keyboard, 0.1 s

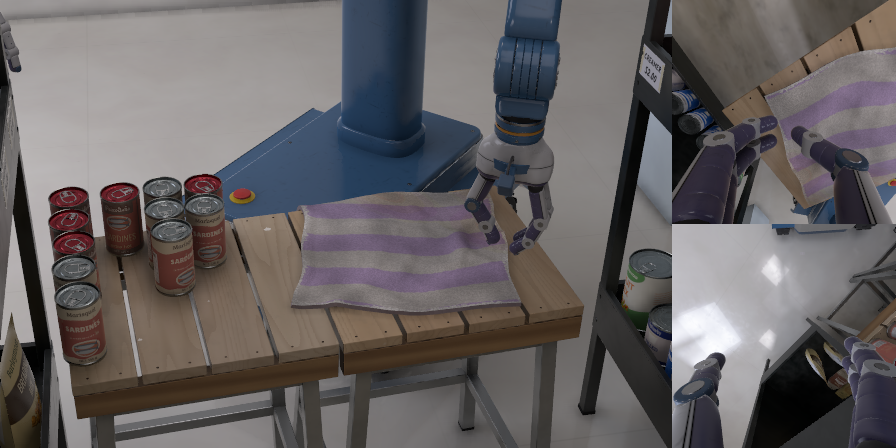R -514 677 1487, 0 100 0, 83 0 -56, 126, tips 0 -75 146, 12 74 147, -12 74 147. L 227 787 1190, 0 100 1, -94 -1 34, 14, tips 0 16 146, 12 -15 147, -12 -15 147. Camera 1358, 1 54 84, 100 -1 0

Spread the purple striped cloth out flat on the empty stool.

L> s1
